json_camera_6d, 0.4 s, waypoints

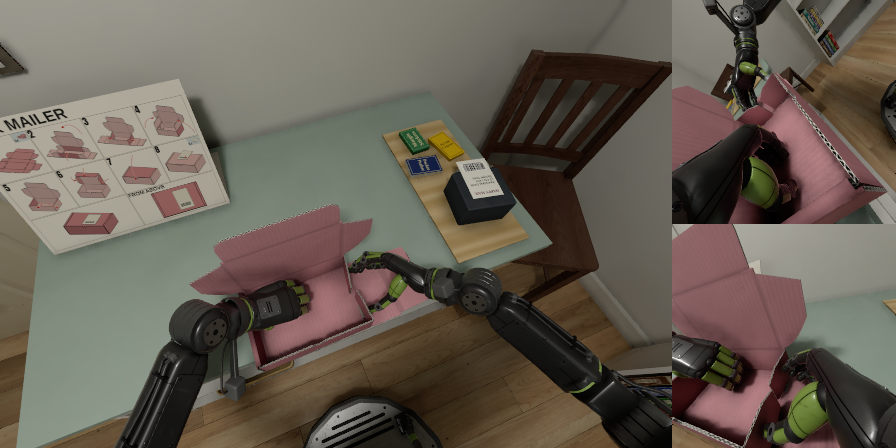R 58 134 638, -74 54 40, -36 -82 44, 76, tips 14 1 124, 20 92 126, 4 92 125, -12 92 122, -28 93 108. L -106 190 643, -5 31 95, -94 32 -15, 33, tips 14 -26 123, 20 -72 124, 4 -75 125, -13 -77 122, -28 -78 110. Base. Camera 1471, 0 -49 -87
{"right": {"position": [0.058, 0.134, 0.638], "rotation": [-0.569, -0.182, -0.802, -0.362, -0.820, 0.444], "gripper": 0.076, "thumb": [0.014, 0.001, 0.124], "index": [0.020, 0.092, 0.126], "middle": [0.004, 0.092, 0.125], "ring": [-0.012, 0.092, 0.122], "little": [-0.028, 0.093, 0.108]}, "left": {"position": [-0.106, 0.190, 0.643], "rotation": [0.349, 0.896, -0.274, -0.936, 0.317, -0.155], "gripper": 0.033, "thumb": [0.014, -0.026, 0.123], "index": [0.020, -0.072, 0.124], "middle": [0.004, -0.075, 0.125], "ring": [-0.013, -0.077, 0.122], "little": [-0.028, -0.078, 0.110]}, "base": [0.000, 0.000, 0.000]}

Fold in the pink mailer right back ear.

{"right": {"position": [0.011, 0.148, 0.632], "rotation": [-0.568, -0.182, -0.803, -0.368, -0.816, 0.446], "gripper": 0.077, "thumb": [0.016, -0.001, 0.125], "index": [0.021, 0.092, 0.126], "middle": [0.004, 0.092, 0.125], "ring": [-0.012, 0.093, 0.122], "little": [-0.028, 0.094, 0.108]}, "left": {"position": [-0.112, 0.198, 0.653], "rotation": [0.348, 0.895, -0.281, -0.935, 0.308, -0.176], "gripper": 0.041, "thumb": [0.015, -0.019, 0.124], "index": [0.021, -0.075, 0.125], "middle": [0.004, -0.075, 0.125], "ring": [-0.013, -0.077, 0.122], "little": [-0.028, -0.079, 0.110]}, "base": [0.000, 0.000, 0.000]}
